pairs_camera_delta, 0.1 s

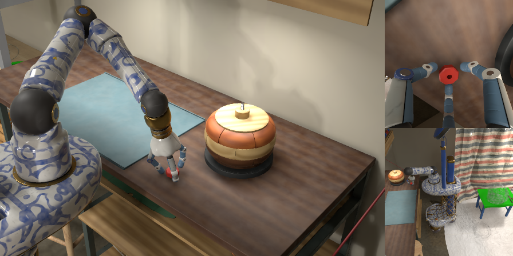R -61 129 1450, 17 78 61, 96 2 -28, 52, tips 0 -34 146, 29 17 146, -30 17 146. Base. Camera 918, 1 -84 -54

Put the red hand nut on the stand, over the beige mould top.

grip=-19 thumb thumb_x=+0 thumb_y=+9 thumb_z=+0 index index_x=-8 index_y=-5 index_z=+0 middle middle_x=+8 middle_y=-5 middle_z=+0 | base forward=+0 left=+0 turn_left=+0.0
